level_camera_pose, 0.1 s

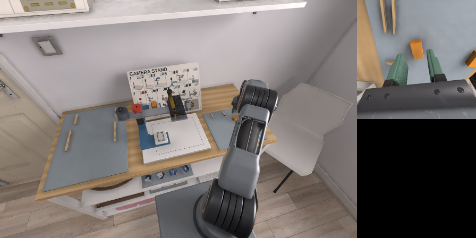R 358 679 618, 0 100 0, 56 0 -83, 38. Base. Head -15 50. Camera 738, 0 77 64, 100 0 0
R589670405500600500556500417038 B500500500 E500500

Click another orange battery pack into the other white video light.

R589675404
